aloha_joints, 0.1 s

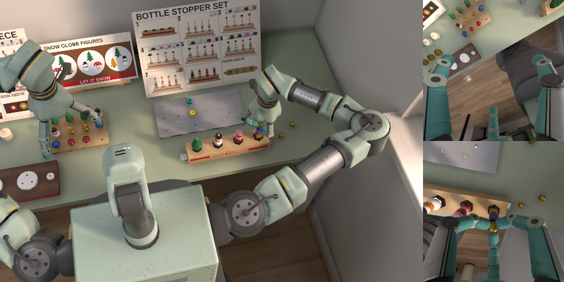R joints 105 74 -113 118 -119 97 -55, 391 -391 113, 0 0 -100, -34 -94 0, 12, tips 0 -15 131, 12 6 132, -12 7 131. L joints 119 38 -78 117 -103 131 -51, 351 152 376, 0 0 -100, 0 -100 0, 142, tips 0 82 147, 71 -41 147, -71 -41 147. Torso joints 349. Base. Camera -248 -54 1315, 45 -13 -88, -22 -98 3
[2.084, 0.657, -1.368, 2.041, -1.791, 2.287, -0.898, 1.00, 0.000, 0.082, 0.147, 0.071, -0.041, 0.147, -0.071, -0.041, 0.147, 1.834, 1.286, -1.965, 2.064, -2.085, 1.686, -0.968, 0.09, 0.000, -0.015, 0.131, 0.012, 0.006, 0.132, -0.012, 0.007, 0.131, 0.349, 0.000, 0.000, 0.000]

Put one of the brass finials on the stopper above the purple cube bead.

[2.086, 0.657, -1.368, 2.039, -1.790, 2.289, -0.900, 1.00, 0.000, 0.082, 0.147, 0.071, -0.041, 0.147, -0.071, -0.041, 0.147, 1.790, 1.293, -1.906, 2.064, -2.102, 1.713, -0.318, 0.00, 0.000, -0.010, 0.128, 0.006, 0.003, 0.128, -0.006, 0.003, 0.127, 0.348, 0.000, 0.000, 0.000]
